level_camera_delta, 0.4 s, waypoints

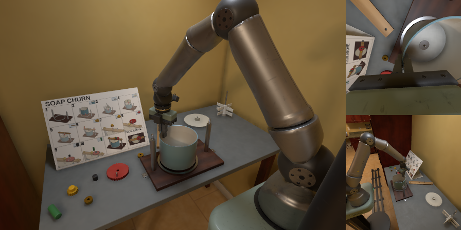R -37 469 694, 0 100 0, 84 0 -54, 4. Camera 1401, 1 47 88, 100 -1 0

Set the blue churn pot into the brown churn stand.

R501508500499500499497
